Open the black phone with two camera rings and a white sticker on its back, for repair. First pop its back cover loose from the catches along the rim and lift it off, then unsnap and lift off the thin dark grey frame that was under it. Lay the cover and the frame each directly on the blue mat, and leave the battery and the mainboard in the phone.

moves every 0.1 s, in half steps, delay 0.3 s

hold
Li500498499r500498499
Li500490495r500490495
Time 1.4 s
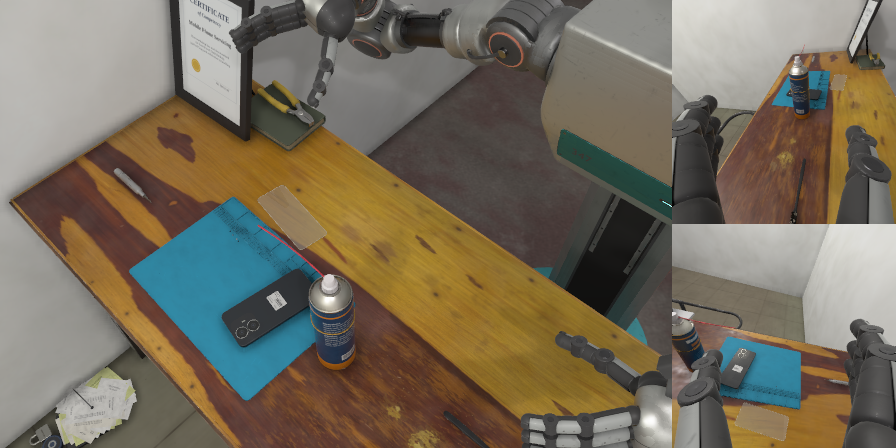C554 R474650434433534434425471560126t500425645i523574647m500574647r477574647e514698521 L557674317413528540547523585126t500576645i523426647m500426647r477426647e675707290

Li500486493r500486493
Li500480489r500480489
Li500484491r500484491
Li500487491r500487491
Li500491492r500491492
hold
Li500497498r500497498
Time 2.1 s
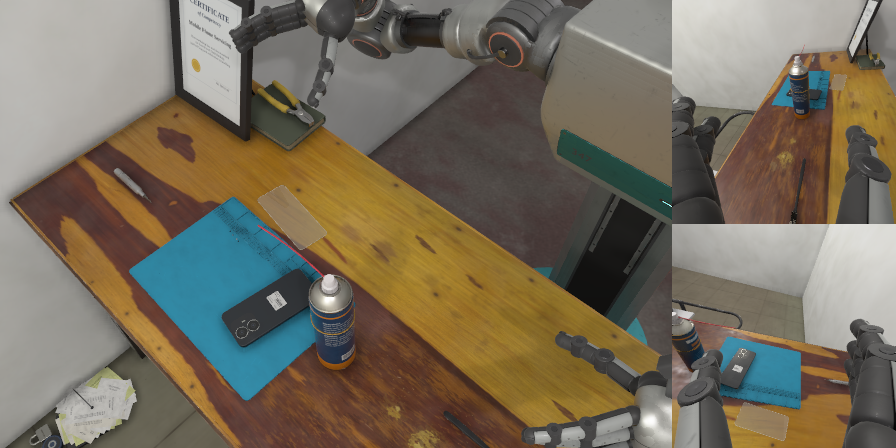C554 R474650434433534434425471560126t500425645i523574647m500574647r477574647e514698521 L557674317413528540547523585126t500576645i523407637m500426647r477407637e675707290

Ri500503499r500503499 Li500495496r500495496
Ri500511495r500511495 Li500497497r500497497
Ri500517491r500517491 Li500497497r500497497
Ri500520489r500520489 Li500498498r500498498
Li500497498r500497498
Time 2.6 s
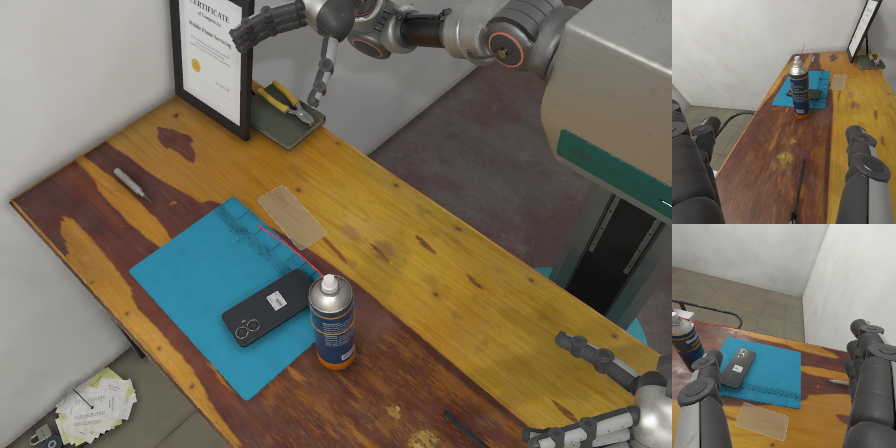C554 R474650434433534434425471560126t500425645i523577646m500574647r477577646e514698521 L557674317413528540547523585126t500576645i523399631m500426647r477399631e675707290

Ri500513491r500513491
Ri500507494r500507494 Li500497497r500497497
hold
Ri500504496r500504496 Li500499499m500501500r500499499
R496508497t500506500m500494500 L493500505t500494500m500506500
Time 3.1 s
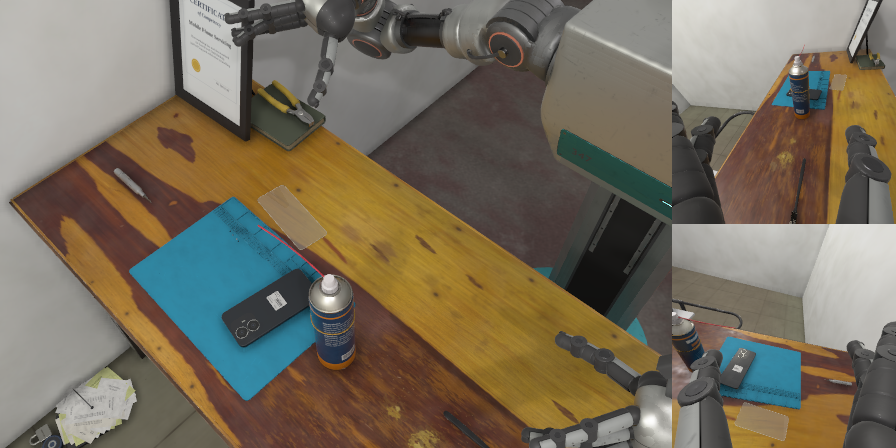C554 R474650434433534434425471560126t500424645i523598633m500574647r477598633e514698521 L557674317413528540547523585126t500576645i523399630m500426647r477399630e675707290

R493522491500500498500t500512500m500489500 L484502514498500502500t500488500m500512500
R488540486m500489500 L474502524496500499500m500512500
R483552481501502496500t500510499m500489499 L465502533494498497500t500490499m500511499
R480566475501502492500t500508499m500489499 L455502544490496497500t500492500m500511500
R476578470502502490500t500507500m500489500 L445502552488496496500t500493500m500511500
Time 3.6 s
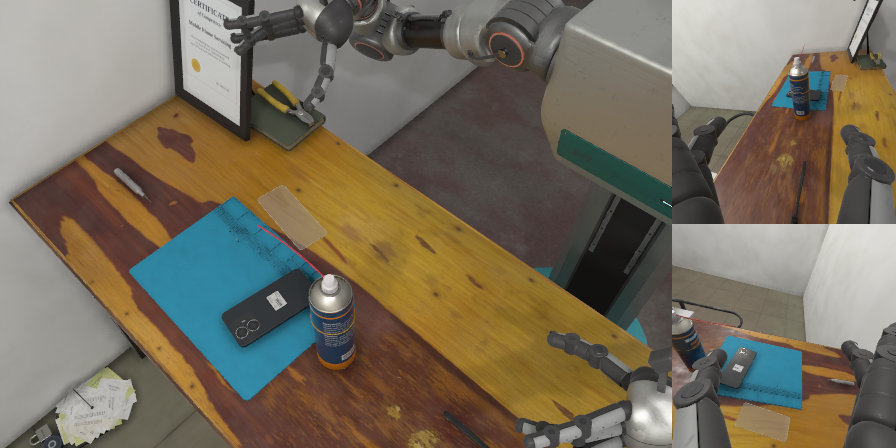C554 R472655432434535434425471560113t500434646i523599633m500564647r477599633e516701520 L554674320413529540547525585112t500566646i523397629m500437647r477397629e671707289

R475586468502502486500t500506500m500488500 L441502558483498504500t500494500m500512500
R473590465503504482500t500506500m500489500 L440504560480500513500t500494499m500505500
R474590462503504478500t500507500m500495500 L445504556479502521500t500493499m500505500
R474588460504504476500t500508500m500496500 L452502549480502525500t500492499
R476588460504506474500t500509500 L457502544482502528500t500499500m500508500
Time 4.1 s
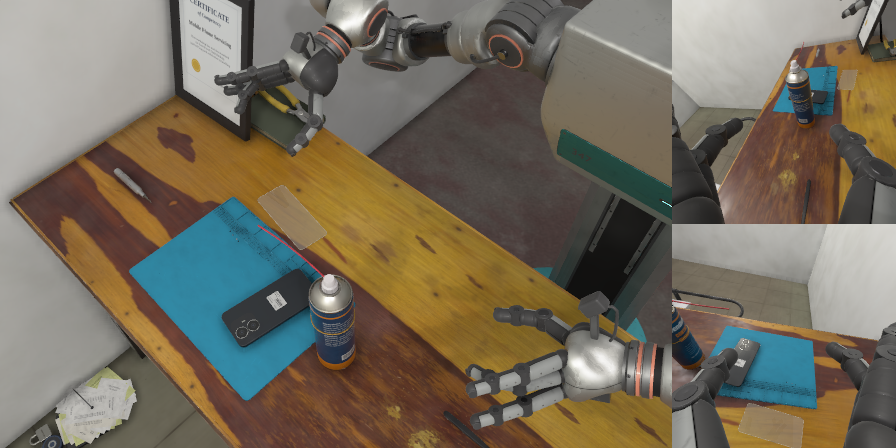C554 R466675425436542436424478561090t500442645i523599633m500550647r477599633e520707519 L541675333412532534545535582089t500558646i523397629m500451647r477397629e657704288

R476590460504506472500t500501500 L459502542484502528500t500485501i500504504m500529496r500504504
R476590458507506471500t500509500i500502498m500481498r500502498 L459500540486502528500t500498500i500499500m500499500r500499500
R479588454507508469500t500500499i500504496m500499500r500504496e461496464 L461500541485502530500t500496500m500494500
R483584453509510467500t500504499i500504496r500504496e459504449 L461500541487502530500i500499499m500485501r500499499
R487580451509510467500t500501500m500504501e463512440 L459498540489500531500i500499499r500499499
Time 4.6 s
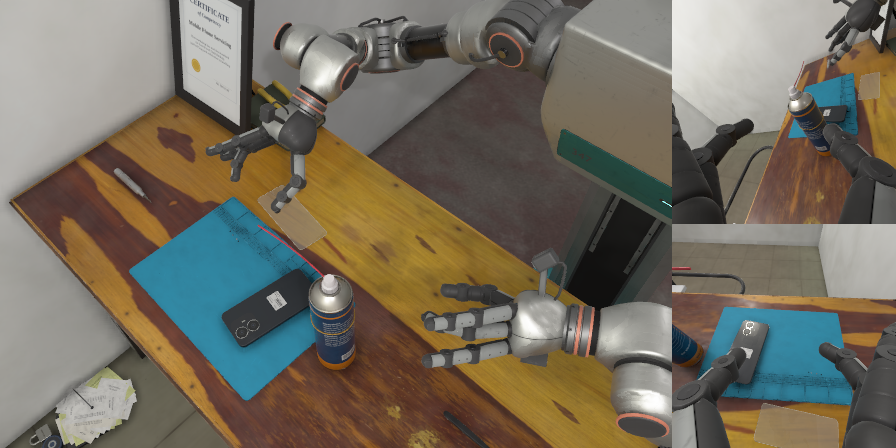C554 R459700414445559441424494564077t500450645i523599633m500544647r477599633e517708516 L527675346407516532535559573064t500548645i523398630m500467646r477398630e645710294

R492576446511512469500t500503500i500502498m500504500r500502498e465518428 L459496540491500531500
R499572439514514472500t500502500m500502500e467526414 L459494544491502531500
R512562433515514480500i500505496r500505496e475530411 L457492544491502529500
R527548431515516494500e485530415 L457488544494502525500
R533528444511514508500 L461484541495502521500
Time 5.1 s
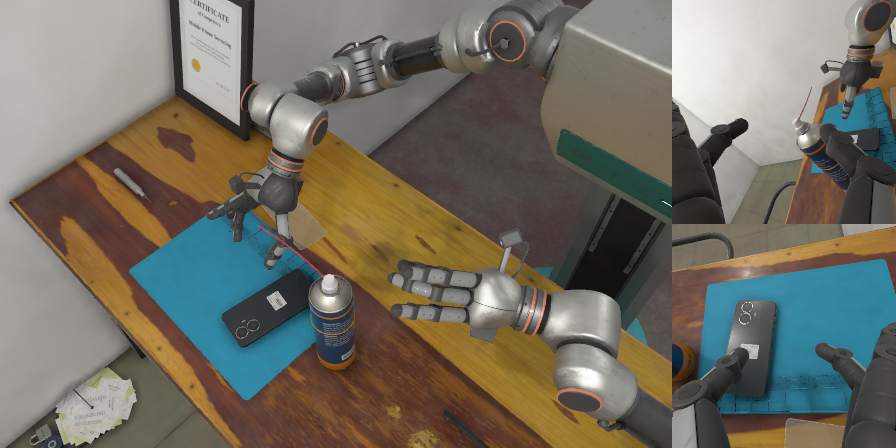C554 R456723400461579452432510572070t500454645i523597634m500541647r477597634e507710502 L516674358406492532516574565075t500547645i523399630m500455646r477399630e637718303

R530510460506510515500 L468484536496500516500
R522506477504506513500 L476486527497500510500
R512510490 L483488518
R505510497502502502500 L490492511
R502506500
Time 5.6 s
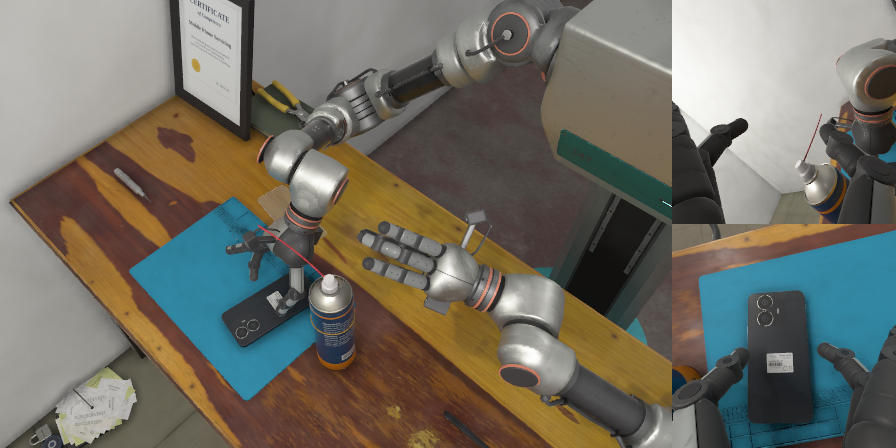C554 R463733385454582466441501581070t500455645i523601630m500543647r477601630e503717481 L505669369410475535501580560075t500547645i523399630m500455646r477399630e624718311

L500500500
hold
hold
R502504500
R504506499
R506508499
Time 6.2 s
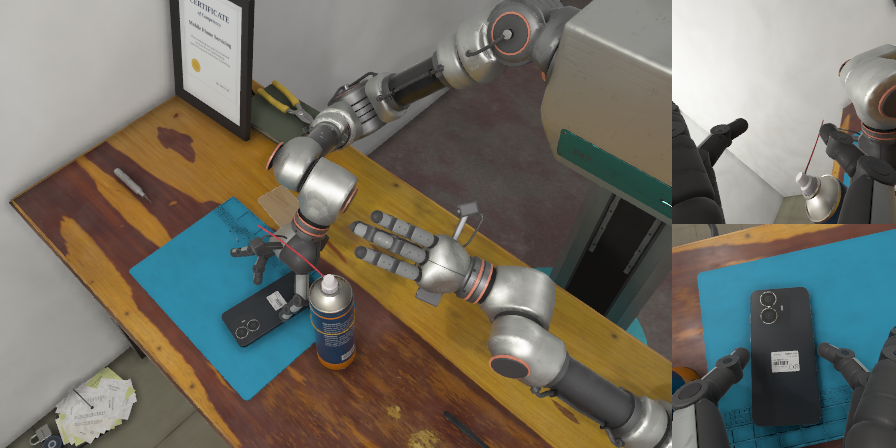C554 R464734384453582467442499582070t500455645i523602630m500543647r477602630e504718480 L504669370410475535501580560075t500547645i523399630m500455646r477399630e622718312

R506510499
R504510499
R502510498
R500512500
R500512500
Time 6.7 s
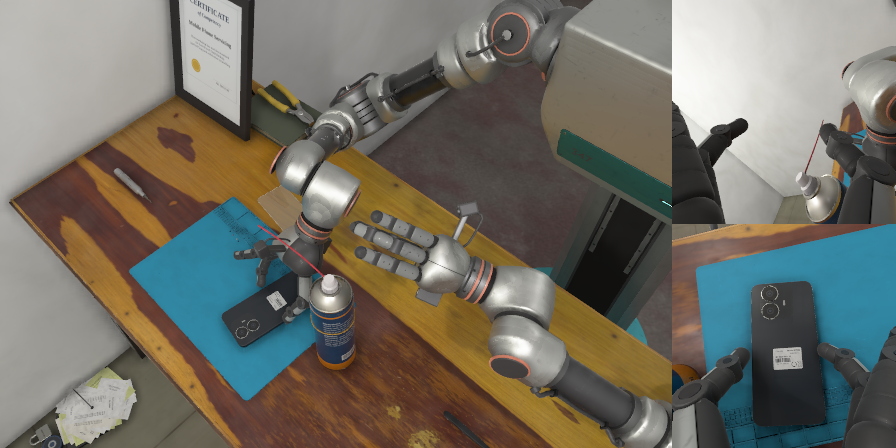C554 R465736384453582467442500582070t500455645i523602630m500543647r477602630e504719481 L504669371410475535501580560075t500547645i523399630m500455646r477399630e622718312

R500512500
R500514500
R500500500500500500500
hold
hold
